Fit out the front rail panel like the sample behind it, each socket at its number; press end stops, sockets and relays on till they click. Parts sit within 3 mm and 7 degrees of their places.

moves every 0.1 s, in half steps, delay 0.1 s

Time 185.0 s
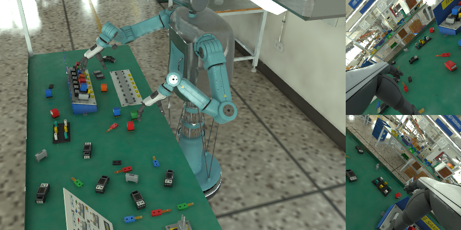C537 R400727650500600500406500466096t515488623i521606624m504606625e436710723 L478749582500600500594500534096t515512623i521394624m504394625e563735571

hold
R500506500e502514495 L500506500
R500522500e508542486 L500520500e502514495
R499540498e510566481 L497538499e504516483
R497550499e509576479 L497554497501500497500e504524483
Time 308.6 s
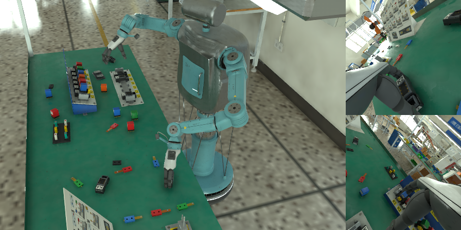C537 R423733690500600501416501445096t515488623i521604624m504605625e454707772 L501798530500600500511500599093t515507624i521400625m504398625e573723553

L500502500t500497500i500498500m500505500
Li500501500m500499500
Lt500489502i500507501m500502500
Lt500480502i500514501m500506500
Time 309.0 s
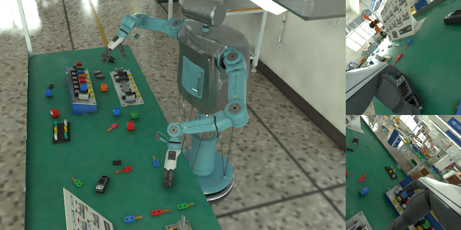C537 R423733690500600501416501445096t515488623i521604624m504605625e454707772 L501798530500600501510499600084t515503624i521404626m504404625e573723553

Lt501474501i500516501m500509500
Lm500509500
L500490500i499516501
L500470500497502499500
L496446512497506499500e505474492
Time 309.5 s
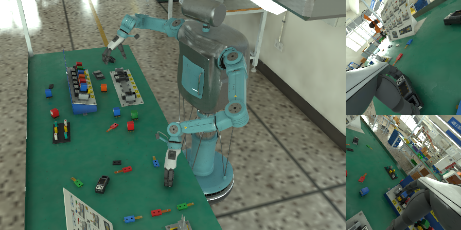C537 R423733690500600501416501445096t515488623i521604624m504605625e454707772 L501795530500600500511500599082t515502625i521405626m504404625e573722552

L488430537499510498500e503468490
L476430567500514500500e492478495
L465444594500516500500e472490500
L457458612502518499500e455500504
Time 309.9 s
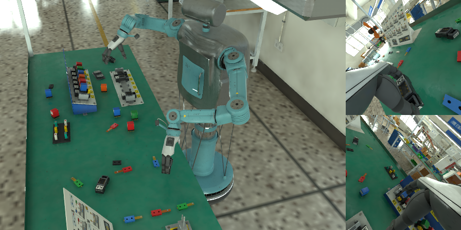C537 R423733690500600501416501445096t515488623i521604624m504605625e454707772 L497782543500600499520501598082t515502625i521405626m504404625e571718551

L455470619502518499500e441508509
Re501492504 L456480621500520500500e434514516
L456486621500522500500e426516524
L454488622501522497500e419514528
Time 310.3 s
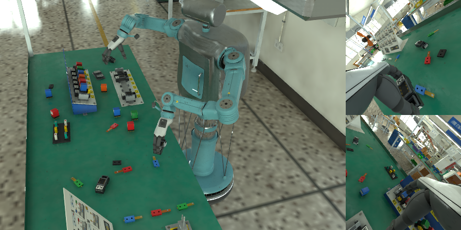C537 R423733691500600501416501446096t515488623i521604624m504605625e454706773 L487777568500600499534501594082t515502625i521405626m504404625e558720554

L454492622501522497500e413514537
L454494624500522500500e414516545
L454496624501520502500e415516553
L454498622502520499500e416516561
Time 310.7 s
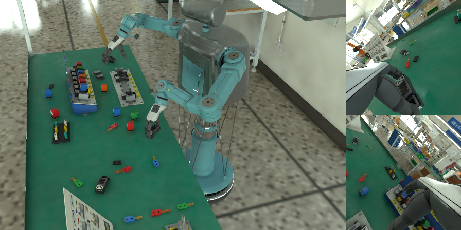C537 R423733690500600501416501445096t515488623i521604624m504605625e454706773 L478775594500600499548501588082t515502625i521405626m504404625e540723563

L454500622502522499500t500476501i500516501m501509500e418514567
L456500621500520500500e423510574
L456500621501520502500e428508582
L457500614501518502500e437506583
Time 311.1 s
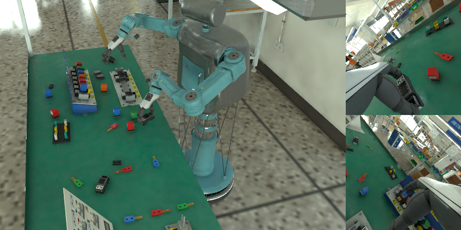C537 R423733690500600501416501445096t515488623i521604624m504605625e454706773 L468775620500600500561500580082t515502625i521405626m504404625e523726579

L464502599500514500500e449504575
L473500576500510500500
L480498555503508501500
L488500532
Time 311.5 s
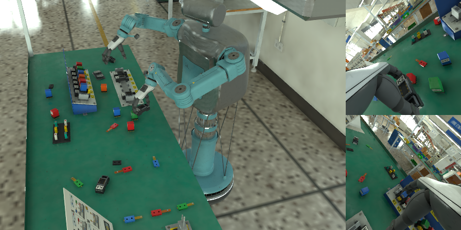C537 R423733691500600501416501445096t515488623i521604624m504605625e454707773 L462776638500600500567500574082t515502625i521405626m504404625e515726593

L494500513
L499500503
hold
hold
B501499497
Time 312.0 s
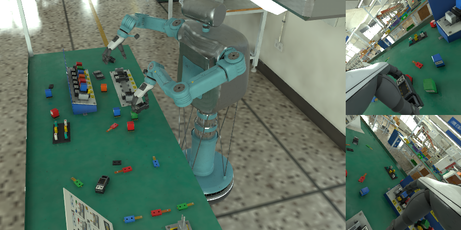C537 R423733690500600501416501445096t515488623i521604624m504605625e454707773 L461776639500600500567500574082t515502625i521405626m504404625e514727594

B502496487
B504491472
L499500503497500499500 B506485458
B507481447
